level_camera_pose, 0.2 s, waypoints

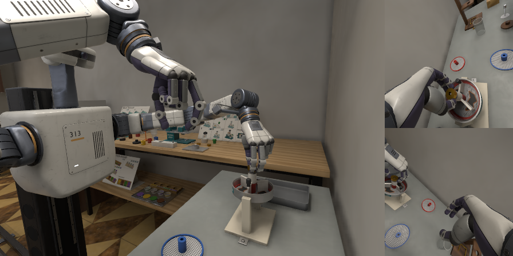R -30 43 353, 0 100 0, 93 0 -35, 38, tips 15 20 124, 24 73 126, 6 73 125, -9 40 66, -21 39 59. L 173 208 547, 0 100 1, -10 -1 99, 21, tips 13 -28 124, 24 -64 125, 6 -64 125, -10 -43 56, -22 -42 51. Base. Camera 393, -1 15 99, 100 4 0
R493511338500600500593500465038t500500500i500500500m500500500r500500500l500500500 L543552387500600501490499599021t500500500i500500500m500500500r500500500l500500500 B500500500

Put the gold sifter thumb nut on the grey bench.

R493511338500600500593500464038t500499500 L543552386500600500447500585007t503484495i498506498m500506498
